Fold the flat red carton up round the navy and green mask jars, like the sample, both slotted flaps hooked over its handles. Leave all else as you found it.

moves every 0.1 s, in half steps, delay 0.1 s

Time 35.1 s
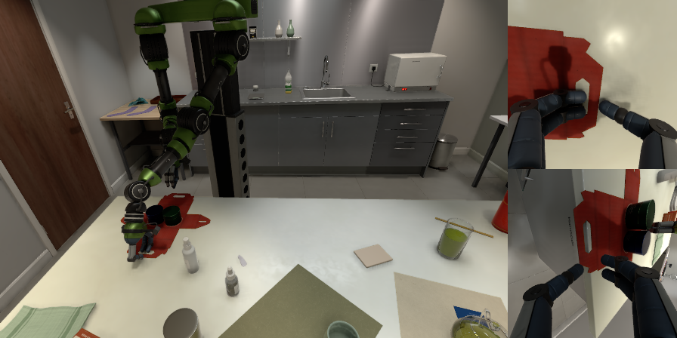C530 R389663504496573432496431427025t500479645i512521647m488521647e367611613 L388674405500600498489498401015t500517629i512484630m488485630e432578489

hold
L503504506
hold
Lm500499500
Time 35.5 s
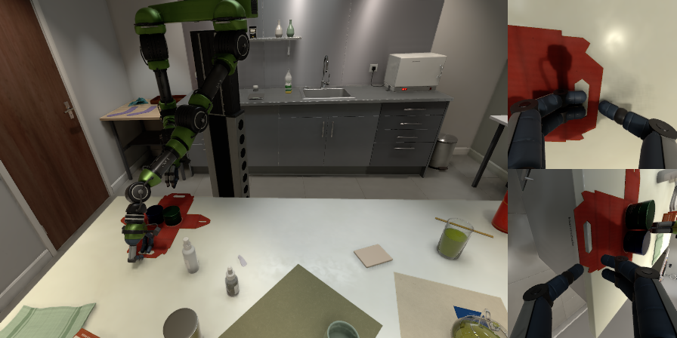C530 R389663504496573432496431427025t500479645i512521647m488521647e367611612 L388674405499600497489497401015t500516629i512484630m488484630e431576488

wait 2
Lt500496501i500505500m500504500
hold
L503504506m500505501
Lt500496500i500505500m500505500
Lt500496501i500500501m500500501
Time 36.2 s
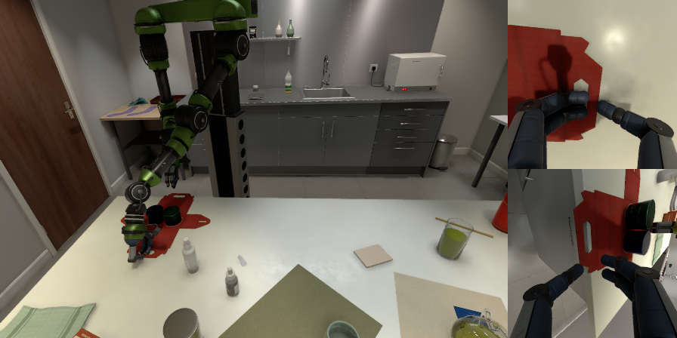C530 R389663504496573432496431427025t500479645i512521647m488521647e367611612 L388674405499600497489497401008t500513629i512488630m488488631e431576487

L503504506t500496501i500499500m500499500
Lt500499499i500502499m500502499
Lt500497497i500505497m500505497
Lt500494495i500509496m500509496
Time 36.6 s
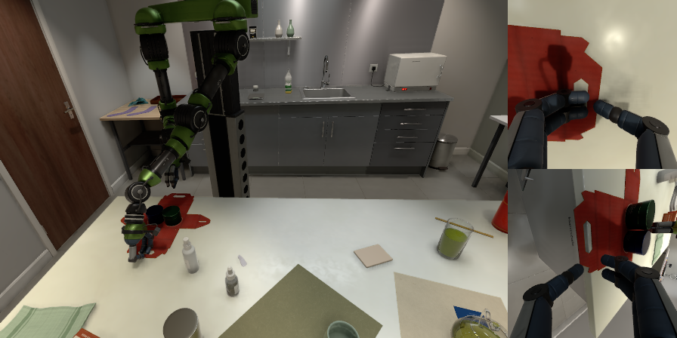C530 R389663504496573432496431427025t500479645i512521647m488521647e367611612 L388674405499600497489497401005t500510629i512488631m488488631e431575487

Lt500493495
hold
Lt500492495
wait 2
L503500504498500500500
L503492504496500500500
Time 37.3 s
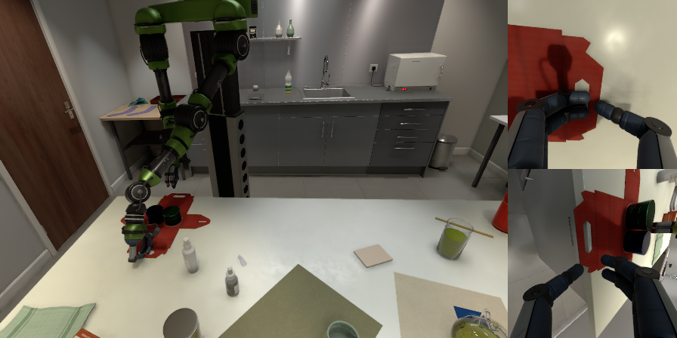C530 R389663504496573432496431427025t500479645i512521647m488521647e367611612 L388674405499600497489497401005t500511628i512489630m488489630e431576487

L503480506488500500500
L503464508475500503500
L502450512463500503500
L505434523447500505500
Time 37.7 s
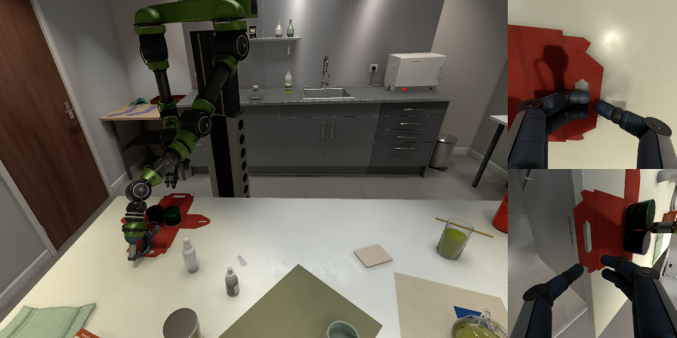C530 R389663504496573432496432427025t500479645i512521647m488521647e367611613 L388672405499599490490489401005t500512628i512489631m488489631e436589498

L506422531433500506500
L506414545420500508500
L507412555416500508500
L506416565416500508500
